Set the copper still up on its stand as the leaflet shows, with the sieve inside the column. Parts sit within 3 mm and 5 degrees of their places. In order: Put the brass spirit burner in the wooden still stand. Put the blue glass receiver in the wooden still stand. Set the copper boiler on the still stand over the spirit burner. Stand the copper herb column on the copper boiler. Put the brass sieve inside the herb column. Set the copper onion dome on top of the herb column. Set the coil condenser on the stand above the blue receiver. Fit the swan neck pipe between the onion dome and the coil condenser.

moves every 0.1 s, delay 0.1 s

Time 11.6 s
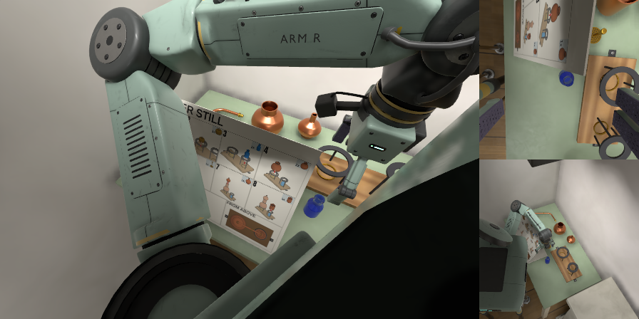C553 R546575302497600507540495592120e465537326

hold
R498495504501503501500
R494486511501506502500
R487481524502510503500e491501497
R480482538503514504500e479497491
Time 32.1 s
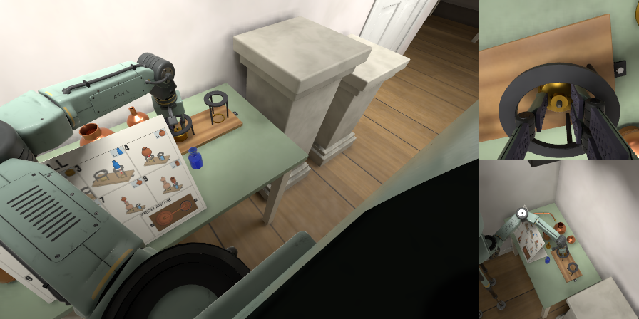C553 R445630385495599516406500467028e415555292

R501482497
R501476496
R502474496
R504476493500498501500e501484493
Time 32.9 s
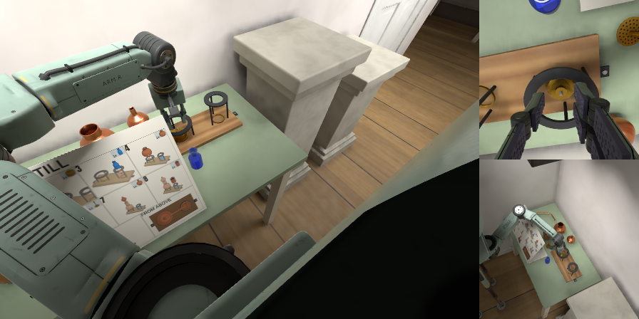C553 R451615376489597519410498456044e414547286

R523494475507484505500e498500495
R523496474506484505500e500497498
R522497474506484506500e501501504
R521499474506483506500e504500508
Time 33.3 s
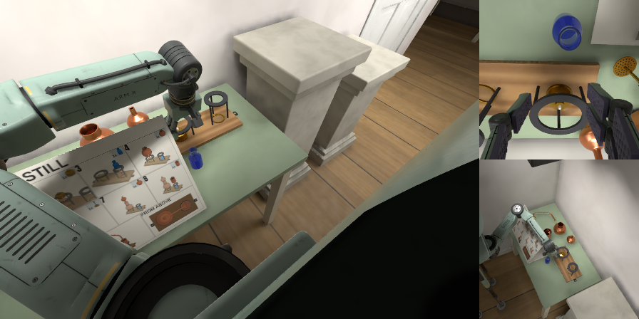C553 R461612365476594525423497436066e413547285

R518501476506483505500
R515504477506483505500
R512507479506485505500
R506510483505487505500
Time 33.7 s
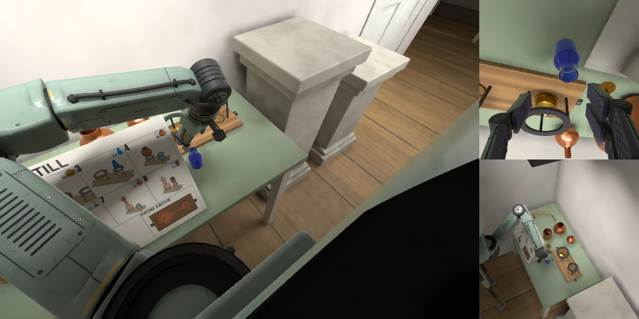C553 R467614356463589527440499420066e416544289

R501511488503490503500
R500508495502495501500
hold
hold
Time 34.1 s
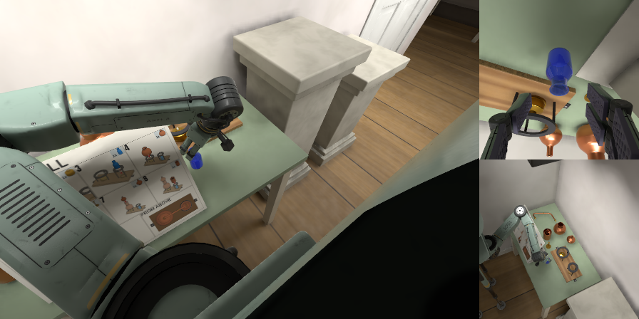C553 R468617353458587526448501415066e417545291

hold
R500510500
R500521500e501507506
R500530500499500501500e501511510
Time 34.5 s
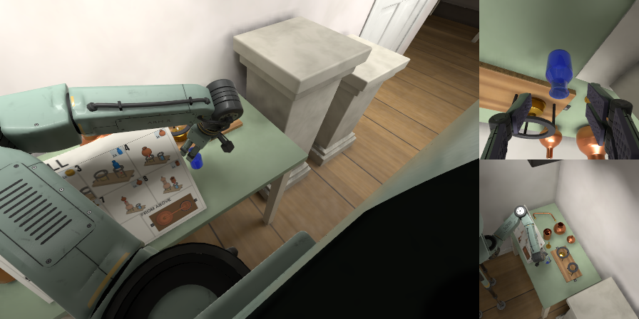C553 R468621353458587526448500415066e417546293

R500532500e500514510
R500530500e500517509
R500525500e499513506
R500517500
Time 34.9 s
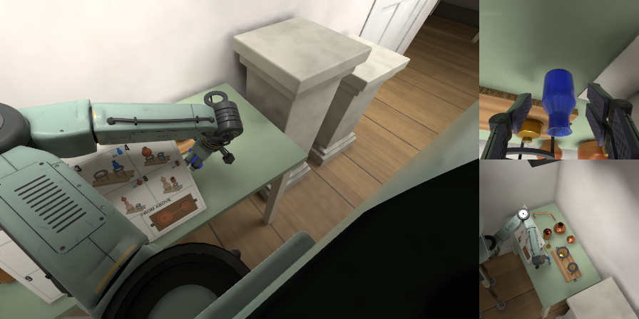C553 R468632353457587525448499415066e418551296

R500513499
R500507500
hold
hold
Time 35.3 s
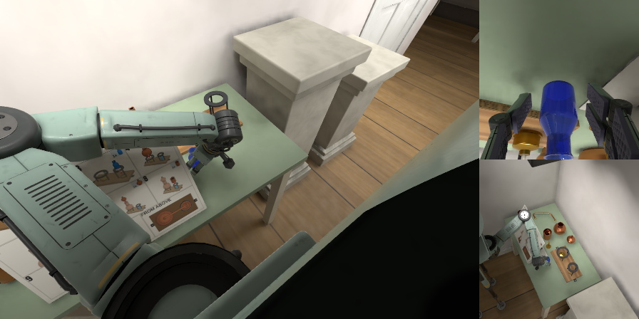C553 R467637353457587526448499415066e418554298

hold
R500500500500500500460
R500500500500500500460
R500500500500500500460
R500500500500500500460
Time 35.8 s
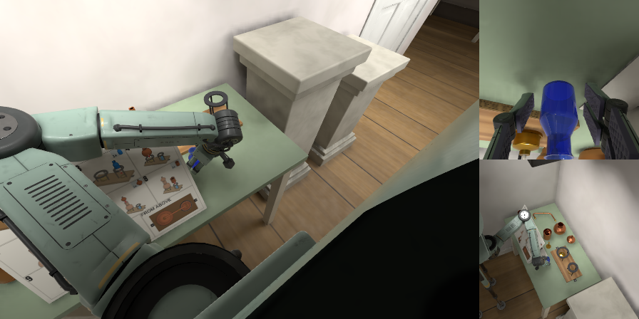C553 R467637353457587526448499415053e418554298

R500500500500500500460
R500500500500500500460
R500500500500500500490
R500500500500500500490
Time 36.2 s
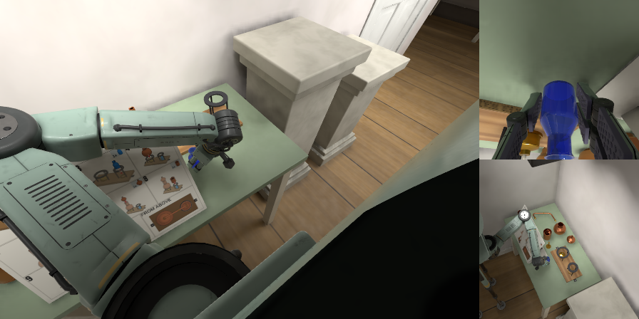C553 R467637353457587526448499415041e418554298

R500500500500500500490
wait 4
R501492501
R504485505500502500500
R511483514500505500500e507491506
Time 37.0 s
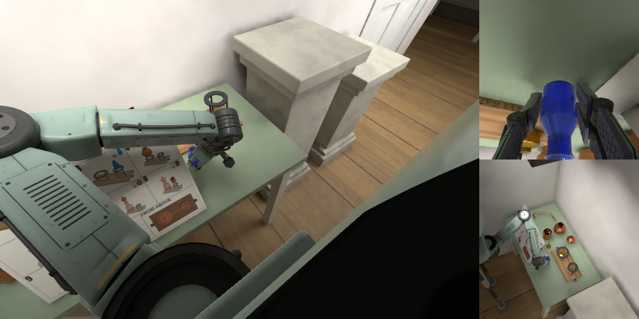C553 R468634353457587526447499415041e418553297

R519486525500508500500e511493514
R525487534500511500500e517496521
R529488538501513500500e519498523
R531489540501514500500e519498522
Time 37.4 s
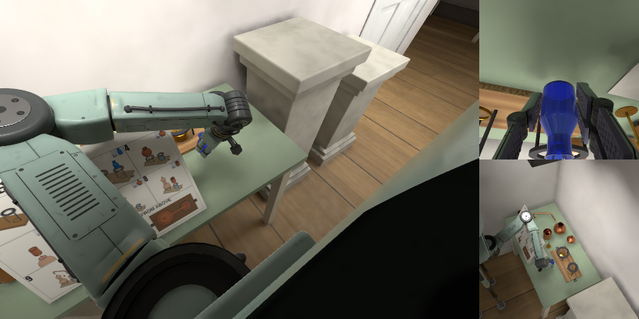C553 R478629366462587532435499424041e425551305

R531491541501515500500e520501522
R531496541501516500500e521505522
R530501539501516500500e519508520
R524508531501514500500e515510516
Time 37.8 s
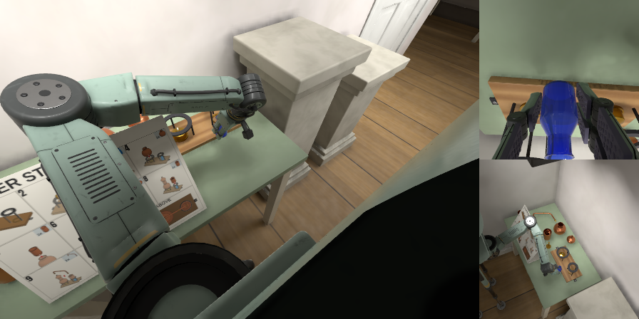C553 R491627383469587540420499440041e434553315

R516512520501510499500e509509510
R508510510501506499500e504507505
hold
hold
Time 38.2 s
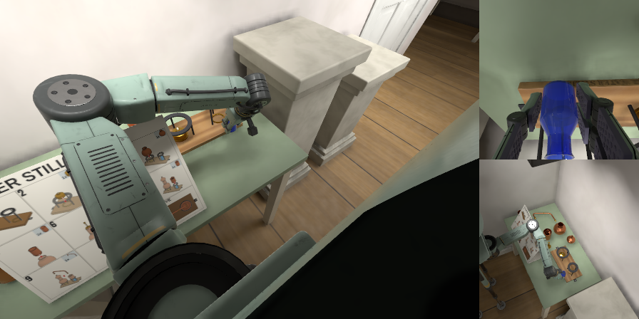C553 R496630388474586543415500448041e436555317

hold
hold
Re503488499
Re507479499
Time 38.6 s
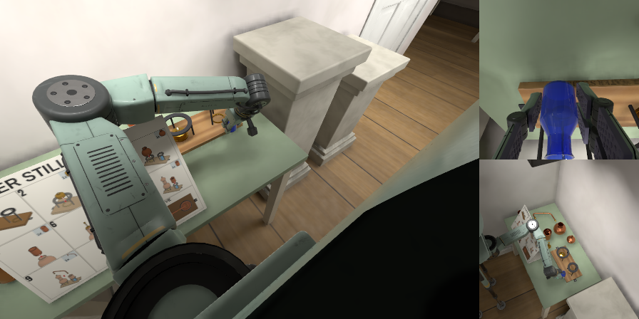C553 R495630388474586543415500448041e437554317

Re509476499
hold
hold
hold
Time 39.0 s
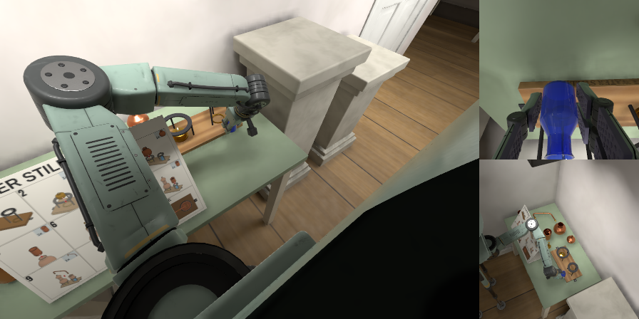C553 R495630388474586543415500448041e439548317

hold
R494500508
R489501515e501501501
R486501519
R487501520500500501500
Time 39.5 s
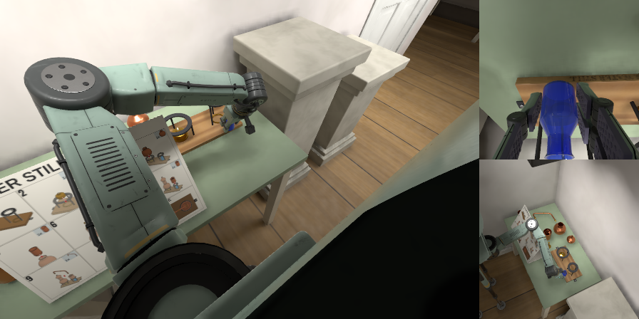C553 R493631392474587543415500448041e439548317

R486501521
R487502520
R490502514
R494503508e501499500
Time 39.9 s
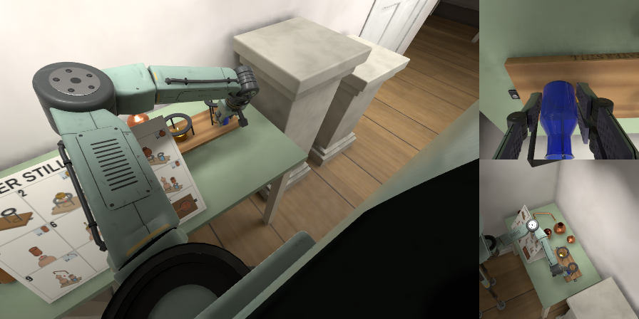C553 R487631401473587542415499448041e439552318

Re503497501
hold
hold
hold
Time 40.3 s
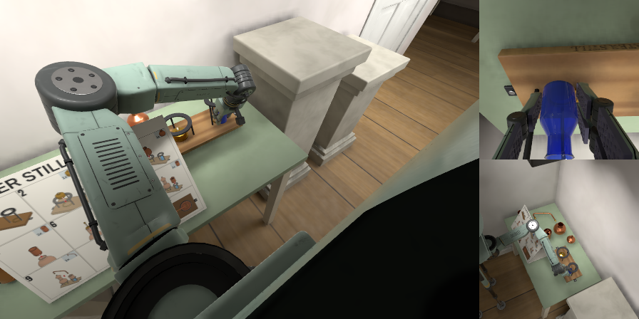C553 R486632402473586543415499448041e439551318

R500500500500500500510
R500500500500500500506
hold
hold
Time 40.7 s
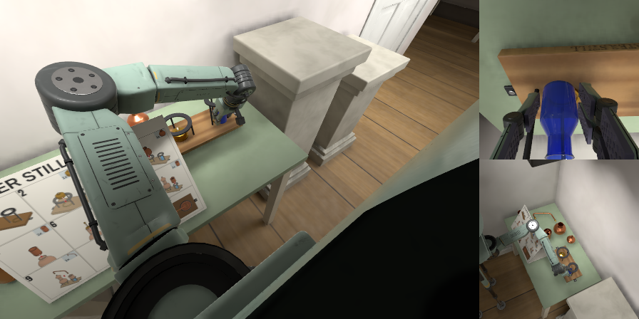C553 R486632402473586543415499448047e439551318

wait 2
R502501498500497500500
R504503495500494500500
R507505492500491500500
R507505490500489499500
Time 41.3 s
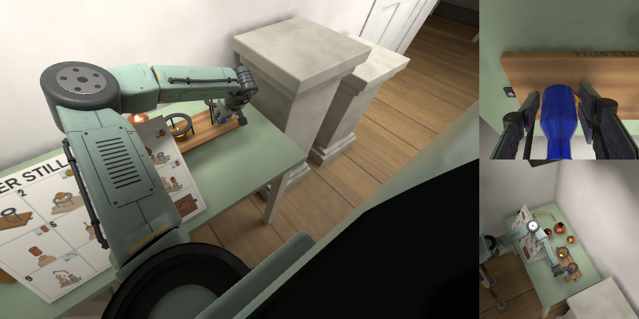C553 R488633400470586541419499442047e441551320

R507505491500489499500
R505504493500492500500
R503503496
hold
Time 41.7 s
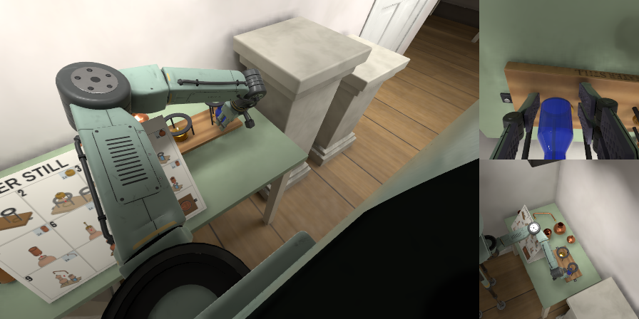C553 R490634397466586537426500432047e443553322

R500500500
R500500500500500500481
hold
hold
hold
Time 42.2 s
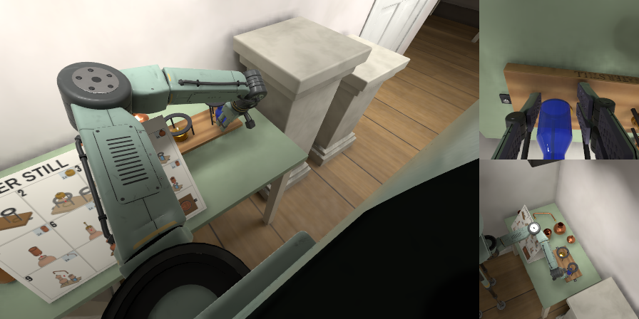C553 R490635397466586537426500432040e443553322

hold
hold
hold
R497500503
R493500506
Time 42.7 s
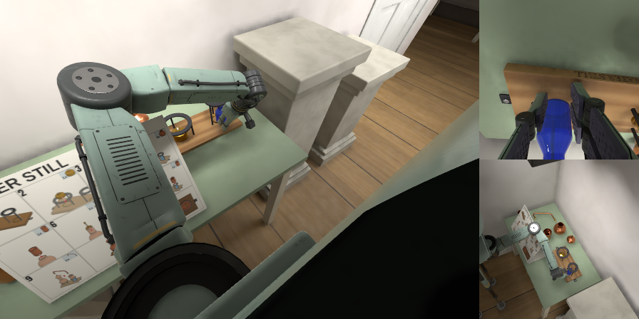C553 R489635398466586537426500432028e443553322

R491500507
R492500506
R492499506
R492499507
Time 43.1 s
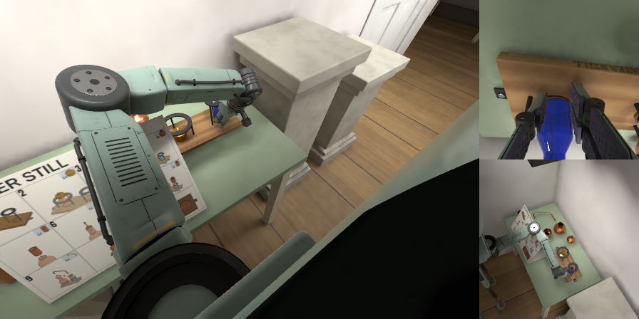C553 R486634400466586537426500433028e442554321

R494500505e500497499
R499501500e501497500
R503500495
R506500491
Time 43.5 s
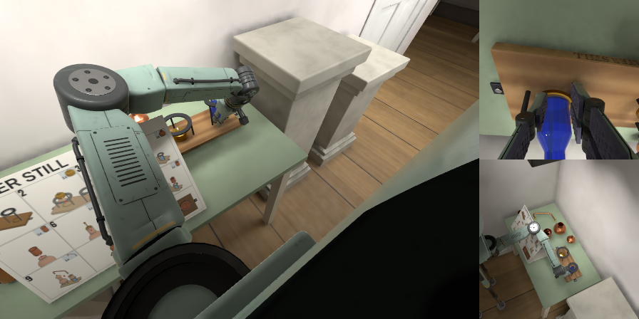C553 R485635401466586537426500433028e442553321

R504500493
hold
hold
hold
R508497492
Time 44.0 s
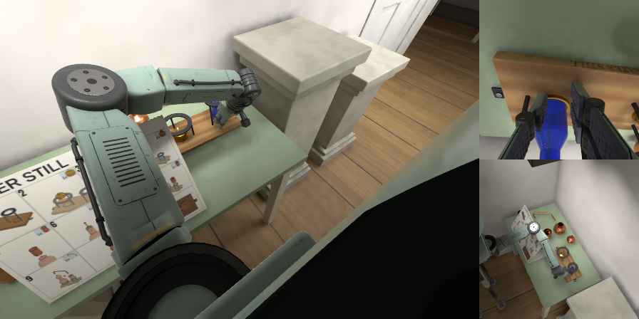C553 R486635399466586537426500432028e442553321

R515492484
R517482483e503486497
R511473485499499499500e500483494
R500462486498498499500e489491489
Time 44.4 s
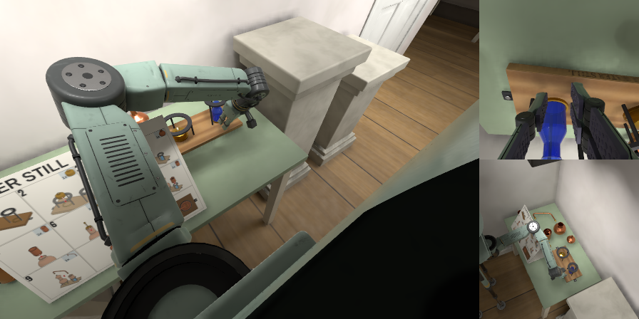C553 R492627392466587537426500432028e442548319

R487456486498498499500e477500483
R470459486498498498500e469503476
R458468487498498498540e468497470
R449479487498497499540e468495466
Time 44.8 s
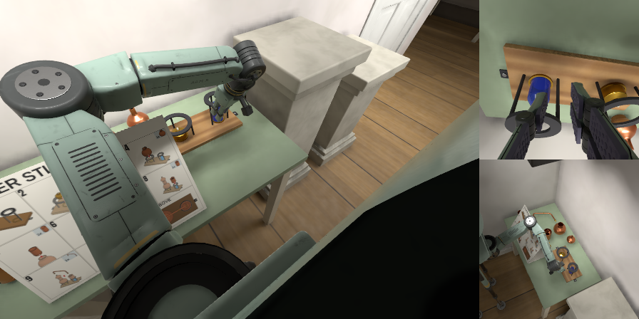C553 R481611387467588534428500430028e431547310

R445487488499498499540e470496464
R444493489499498499540e471499463
R443497490499498499540e474501464
R444499491499498499533e477503466
